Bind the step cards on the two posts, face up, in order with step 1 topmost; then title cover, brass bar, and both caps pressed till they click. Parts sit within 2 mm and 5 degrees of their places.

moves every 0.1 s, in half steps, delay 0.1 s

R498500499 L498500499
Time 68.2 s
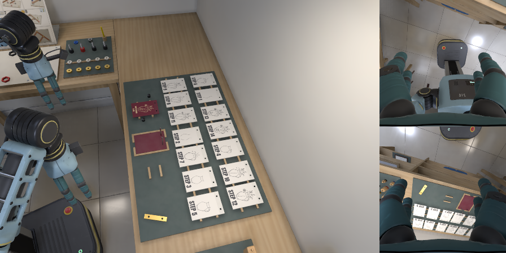C555 R436657312500600500450500587112t519434631i519566631m481566631r481434631e414638248 L399656386500600500550500414112t519566631i519434631m481434631r481566631e330632394

B503502498
B510507494
L499500502 B520513487
B530520481
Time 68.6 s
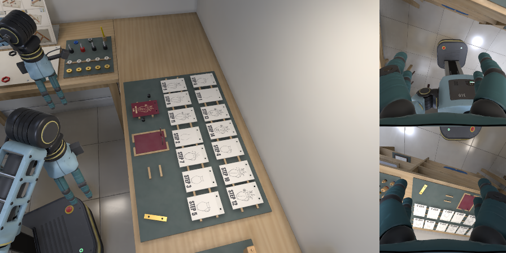C555 R437657313500600501451499587112t519434631i519566631m481566631r481434631e414638249 L401655387500600500549500413112t519566631i519434631m481434631r481566631e332632396

B539525475
B546530471
B552533467
B556536465
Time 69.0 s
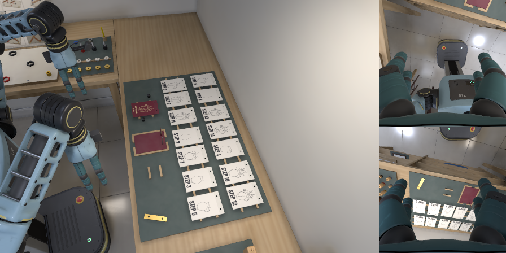C555 R446658324500600500457500590112t519434631i519566631m481566631r481434631e419638260 L416656400500600500543500410112t519566631i519434631m481434631r481566631e346632412

R497498501 B558537463
B558537463
B556536464
B552533467
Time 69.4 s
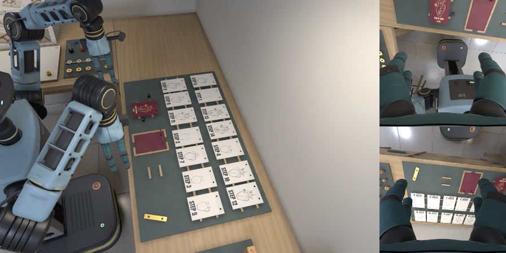C555 R461657337500600500467500594112t519434631i519566631m481566631r481434631e426638276 L439656416500600500533500406112t519566631i519434631m481434631r481566631e370632434

B546530471
B539525476
B530520481
B520514487
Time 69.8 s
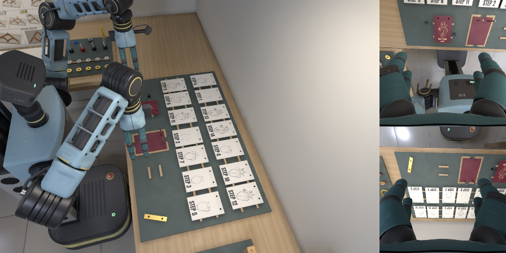C555 R473657346500600500475500597112t519434631i519566631m481566631r481434631e434638288 L458656426500600500525500403112t519566631i519434631m481434631r481566631e391632451

B510507493
hold
hold
hold
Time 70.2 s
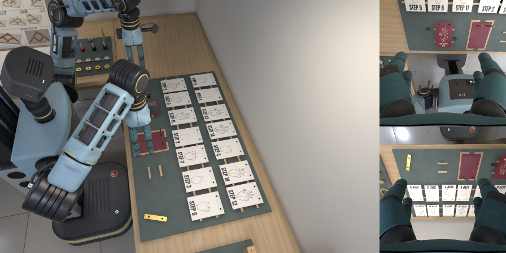C555 R475657347500600500477500597112t519434631i519566631m481566631r481434631e436638292 L462656428500600500524500403112t519566631i519434631m481434631r481566631e398632456

hold
hold
hold
hold
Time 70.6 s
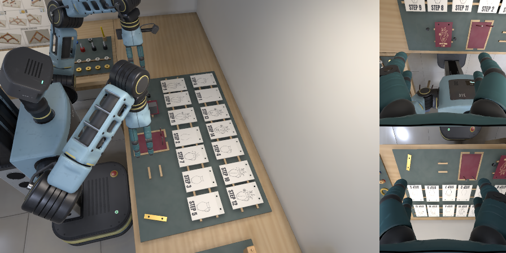C555 R476657347500600500477500597112t519434631i519566631m481566631r481434631e437638292 L462656428500600500524500403112t519566631i519434631m481434631r481566631e398632456

hold
R498500500 L498500500
hold
Re503492494 Le499490506
Re504486490 Le497484508
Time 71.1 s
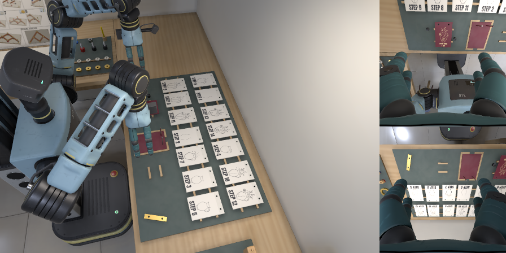C555 R476657347500600500477500597112t519434631i519566631m481566631r481434631e437638292 L462656428500600500524500403112t519566631i519434631m481434631r481566631e398632456

Re502480488 Le496476511
Re502480486 Le496474513
R498500500e503476484 L498500502e495470515
Re505472483 Le495466515
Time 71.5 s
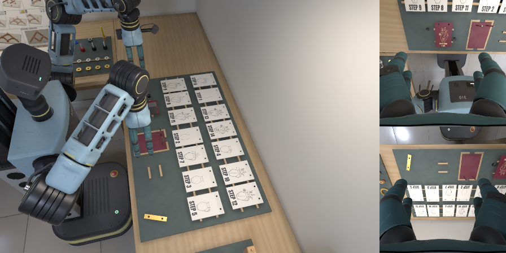C555 R476657347500600500476500597112t519434631i519566631m481566631r481434631e437635290 L462656428500600500524500403112t519566631i519434631m481434631r481566631e397629457

Re505468483 Le495462517
Re505466483 Le495460517
Re505464483 Le495458517
Re505464483 Le497456516
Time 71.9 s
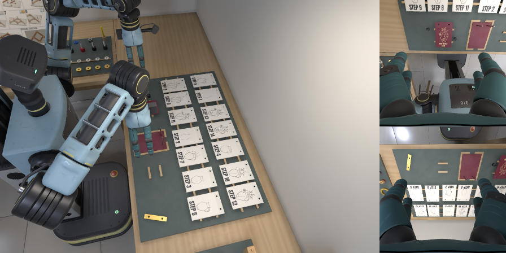C555 R476658347500600500477500597112t519434631i519566631m481566631r481434631e437630287 L462656428500600500524500403112t519566631i519434631m481434631r481566631e396623460

Re505462483 L498500500e497456516
Re507462483 Le499456516
R498500500e507462485 Le499454516
Re507460485 Le500454514
